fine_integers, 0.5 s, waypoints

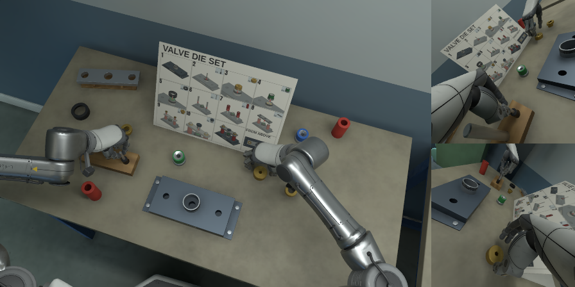R 610 -226 52, 0 0 -100, 23 97 0, 53, tips 13 16 134, 26 86 136, 6 85 135, -11 43 72. L 534 198 98, 1 0 -100, -83 56 0, 0, tips 17 -39 134, 18 -59 135, 7 -47 72, -11 -44 64. Base. Camera 174 -203 1157, 40 11 -91, 26 -97 -1
60953,-22612,5241,-3601,-31189,41,5290,1296,1626,13385,2555,8566,13561,640,8506,13533,-1099,4315,7166,53377,19798,9831,-14783,27655,-16,0,1673,-3943,13400,1755,-5855,13543,673,-4750,7249,-1069,-4372,6424,0,0,0

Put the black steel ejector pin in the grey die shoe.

60949,-22612,5231,-3601,-31192,36,5335,1285,1663,13393,2553,8584,13562,637,8523,13537,-1101,4311,7172,53377,19762,11160,-14793,27655,5,0,1765,-5094,12994,1936,-4823,13129,677,-4858,6789,-1069,-4472,6124,0,7,-3
